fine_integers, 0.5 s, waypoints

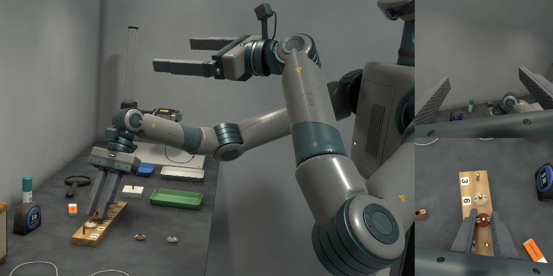R 802 -5 41, 22 47 -86, 91 -43 0, 25. L 626 149 469, 82 -56 -7, -52 -79 32, 128. Camera 633 1134 523, -8 -97 -22, -99 6 9
80228,-467,4069,-23443,-14904,-6577,2547,62574,14948,46858,19194,-2663,16136,12800

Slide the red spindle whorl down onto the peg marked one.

80242,-505,3803,-23456,-14908,-6569,4248,62565,14943,46862,19192,-2677,16148,12800
